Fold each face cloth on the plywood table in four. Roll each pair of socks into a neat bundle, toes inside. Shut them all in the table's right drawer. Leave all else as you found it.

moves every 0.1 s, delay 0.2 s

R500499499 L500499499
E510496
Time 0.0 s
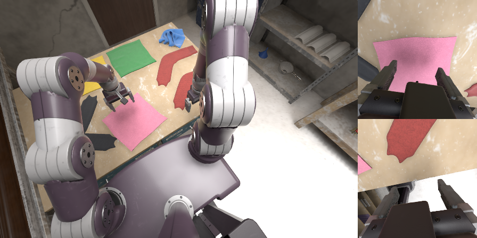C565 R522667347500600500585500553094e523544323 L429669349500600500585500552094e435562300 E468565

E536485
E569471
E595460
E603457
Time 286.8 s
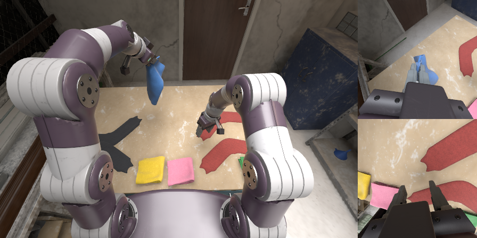C552 R532665358486599500586512550055e543556311 L474588401525571566569535437008e455537294 E500552

hold
hold
hold
hold
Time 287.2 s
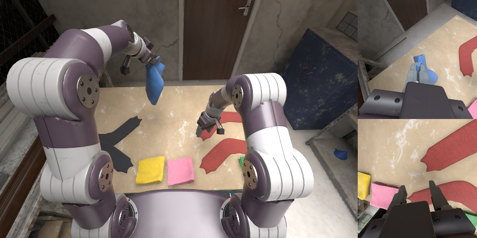C552 R532665358486599500586512550055e543556311 L474588401525571566569535437008e455537294 E500552

hold
hold
hold
hold
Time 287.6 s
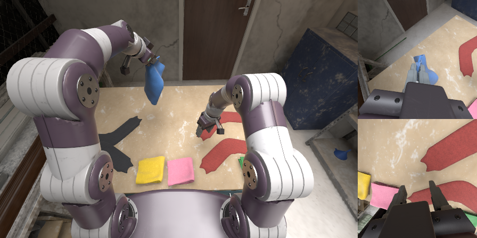C552 R532665358486599500586512550055e543556311 L474588401525571566569535437008e455537294 E500552

hold
hold
hold
hold
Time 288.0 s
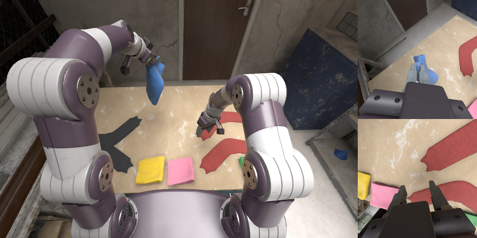C552 R532665358486599500586512550055e543556311 L474588401525571566569535437008e455537294 E500552

hold
hold
hold
hold
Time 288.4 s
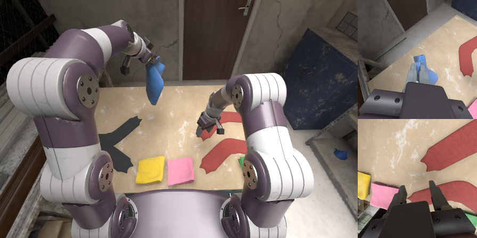C552 R532665358486599500586512550055e543556311 L474588401525571566569535437008e455537294 E500552

hold
hold
hold
hold
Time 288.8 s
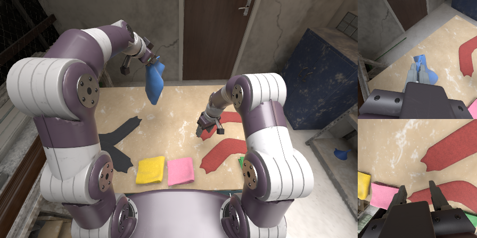C552 R532665358486599500586512550055e543556311 L474588401525571566569535437008e455537294 E500552

R501497500501499500505 L500499498500502502500
R502494500503498501500 L501499497501505505500
R503491500505497501500 L503499496502508509500
R504489501506496501500 L504499496502510511500
R504488502506496502500 L503498496502511511500
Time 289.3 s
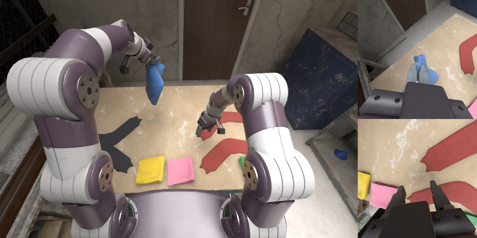C552 R532664358485599502585512551060e544555310 L474588400525571566565538435008e455537293 E500552

R503487503506496502500 L503499496502512512500
R502488502505496502500 L504499495502512512500
R502488502506496502500 L503499495503512512500
R501488502506495502500 L503499496503511512500
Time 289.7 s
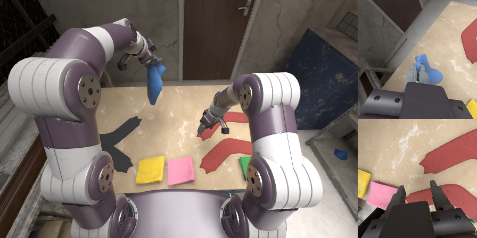C552 R534659359483598510582509557060e545552306 L475588399523573564546550427008e456537293 E500552

R501488502506495501500 L503499496502511512500
R501489502506496501500 L503498495502512511500
R500489503506496502500 L503499495502512511500
R500488503506496502500 L503499495502511512500
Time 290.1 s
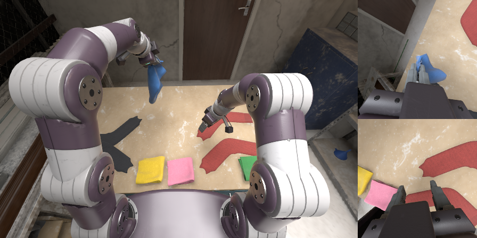C552 R534654361479596517577505563060e546549301 L477588398520575563523559423008e456537293 E500552

R500488503506496502500 L504499496502511512500
R499489503506496503500 L503499496503512511500
R499489503505496503500 L503499496503512511500
R498488503504495503500 L503499495502512511500
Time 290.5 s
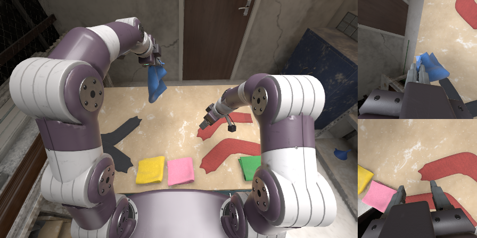C552 R534650362476594524573501568060e548547297 L478588396518576562499563422008e457537292 E500552

R497489503504495504500 L503499495502513511500
R497490503504496505500 L503499496502513510500
R497490503504496505500 L503499496502513510500
R496489504504496505500 L503499496502513510500
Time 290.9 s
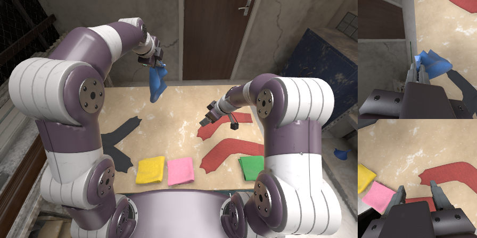C552 R534645364469591529568500573060e549547295 L480588395517577561473564428008e458536291 E500552

R495489504503496505500 L503499495502513510500
R494489504503496505500 L504499495502513510500
R494489504504496505500 L504499495503513510500
R494489504504495505500 L503499496503513510500
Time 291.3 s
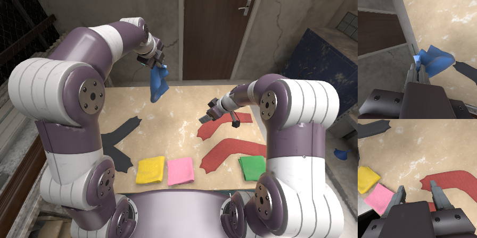C552 R532641366461587531563501577060e550547294 L481588393517578560450560437008e458536291 E500552

R494489505504495505500 L503498495502512510500
R493490505504496505500 L503499495502512510500
R493490505504496505500 L503499496502512510500
R494491504503497504500 L502499496502510508500
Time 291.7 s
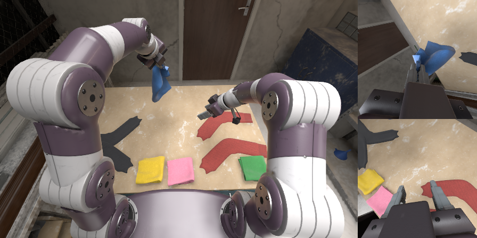C552 R529636368452582533558501582060e551547294 L483588392517578560431552451008e459536290 E500552

R496494502502498503500 L501499497501508506500
hold
hold
R499499499
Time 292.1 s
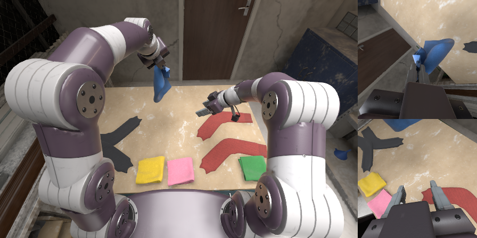C552 R527633370446577534554500584060e551548294 L484588391516579559418544464008e459535289 E500552

hold
hold
hold
hold
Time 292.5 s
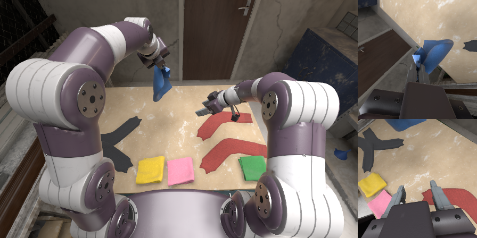C552 R527633370446577534554500584060e551548294 L484588391516579559417544464008e459535289 E500552

R499500499
hold
hold
hold
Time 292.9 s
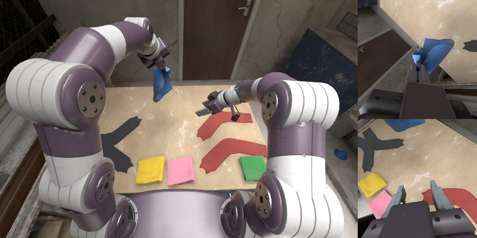C552 R527633370446577534554500584060e551548294 L484588391516579559417544464008e459535289 E500552

hold
hold
hold
hold
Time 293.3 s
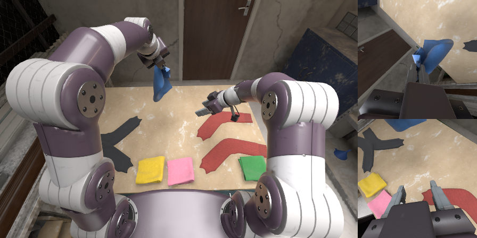C552 R526633370446577534554500584060e551548294 L484588391516579559417544464008e459535289 E500552

hold
hold
hold
hold
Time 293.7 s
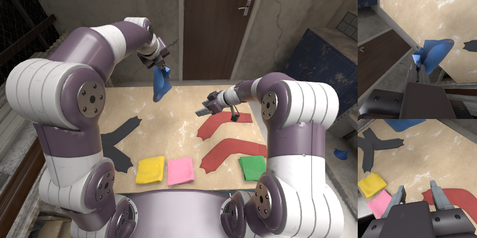C552 R526633370446577534554500584060e551548294 L484588391516579559417544464008e459535289 E500552

hold
hold
hold
hold
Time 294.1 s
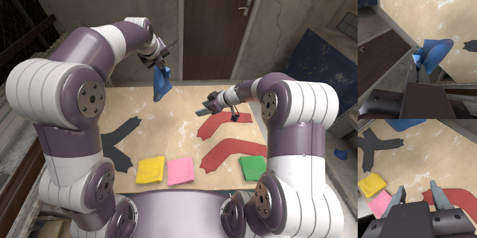C552 R526633370446577534554500584060e551548294 L484588391516579559417544464008e459535289 E500552

hold
hold
hold
hold
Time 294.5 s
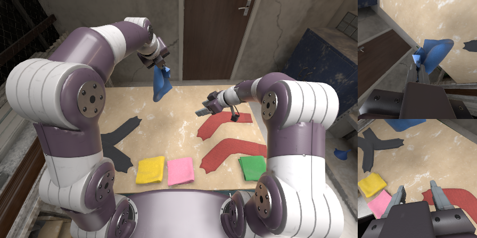C552 R526633370446577534554500584060e551548294 L484588391516579559417544464008e459535289 E500552

hold
R499498499501499500500 L499499496501502502500
R497498499 L498499494501504503500
R496498500500498501500 L496499491500506504500
R495498500500498501500 L495499490500508505500
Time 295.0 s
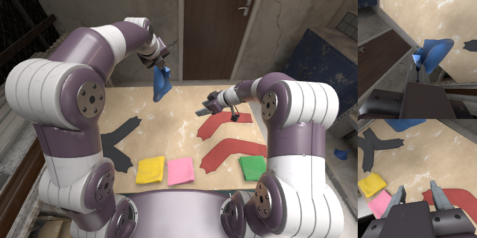C552 R526633370446577534553500585060e551548294 L483588390516579559417543465008e459535289 E500552

R495498501500497500500 L495499490500508506500
R495497501501497500500 L495500489500508506500
R495497501501498501500 L495499489501508506500
R495497500500498501500 L495499489501508506500
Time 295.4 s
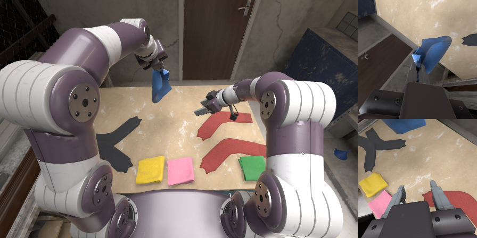C552 R524633371444576532550500586060e551549295 L482588387516580558410537475008e458534286 E500552

R495497500500497501500 L494498489500508506500
R494498500501497501500 L494499489500508507500
R494498501501497501500 L495499489500508507500
R495497501 L496499489500509506500
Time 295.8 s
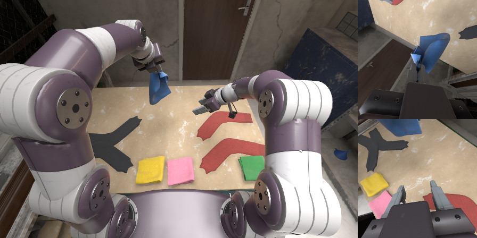C552 R522632372442576530547500588060e550549297 L480588382516581556405529487008e457533282 E500552

R496497500500498500500 L495499489500509506500
R496498500500497501500 L495498490500508506500
R496498500 L497496493500506504500
R497498500501499500500 L498499494500504503500
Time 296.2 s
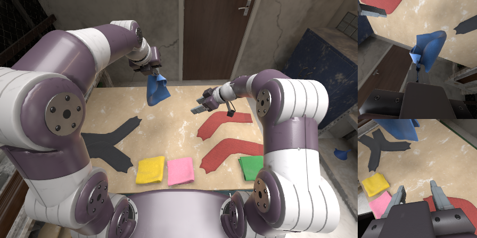C552 R520631372440575529544500590060e550549298 L477588378516582555402519499008e456532279 E500552

R498498500501499500500 L498501495500502502500
L499501496
hold
hold
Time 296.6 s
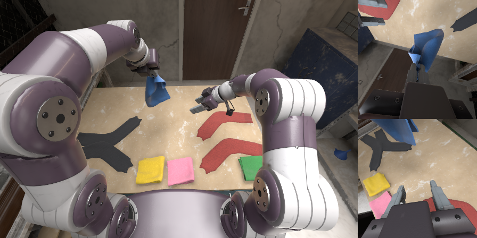C552 R519631373439574528541500591060e550550298 L476588376515583554401514506008e456532277 E500552

hold
hold
hold
L499498499
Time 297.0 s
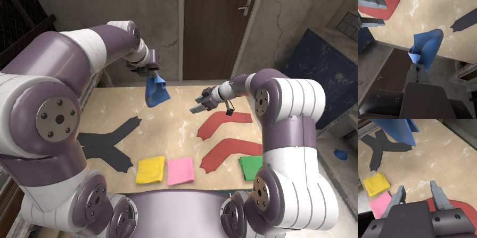C552 R519631373439574528541500591060e550550298 L476588376515583554401514506008e456532277 E500552

Le499508498
Le499508498
L500499498
hold
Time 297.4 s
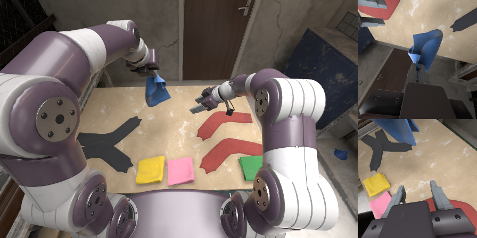C552 R519631373439574528541500591060e550550298 L476588376515583554401514506008e456532277 E500552

hold
hold
hold
Le501501500
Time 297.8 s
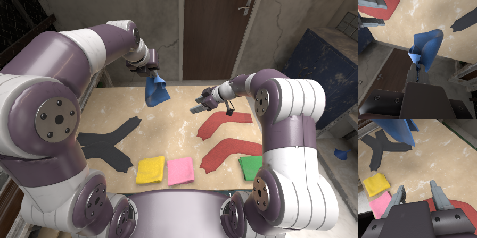C552 R519631373439574528541500591060e550550298 L476588375515583554401514506008e455532277 E500552

Le501501500
Le501501500
Le501500500
Le501500500
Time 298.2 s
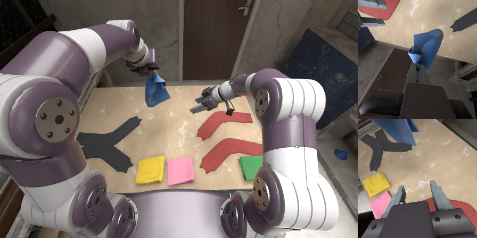C552 R519630373439574528541500591060e550550298 L476587376515583554401514506008e455532277 E500552

R498499500500500500484 L501500498501500501500
R493499503500499501500
R487499507501499502500 L500499499500500500500
R481499511501498503500
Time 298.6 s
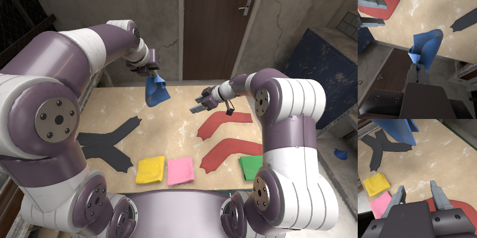C552 R519630373439574528541500591053e550550298 L476588375514583554401513506008e456532277 E500552

R477499513501498503500
R476499512502498503500
R477499511502498504500
R478499509502498504500
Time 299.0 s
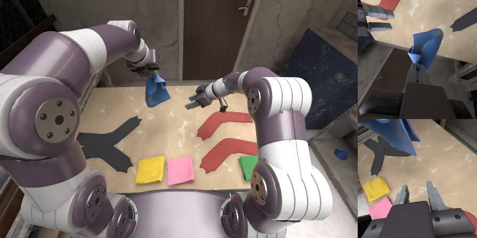C552 R511630378436572526539501592044e547553303 L476588375514583554401513506008e456532277 E500552

R479499508502498504500
R481499506501498503500
R482500505501498502500
R483500504
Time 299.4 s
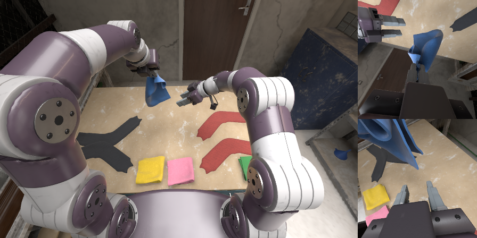C552 R501630383431568526535500594044e544556308 L476588375514583554401513506008e456532277 E500552

R483500504501499501500
R484501503
R486501503501499502500
R487501502
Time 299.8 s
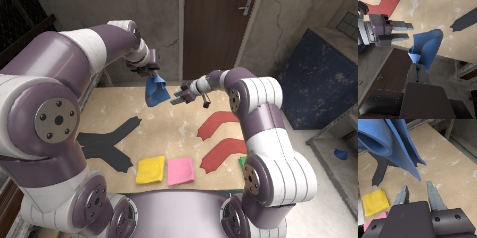C552 R493631385429566525533500594044e541558310 L476588375514583554401513506008e456532276 E500552

R488502501
R490501500
R494500499500499501500
hold
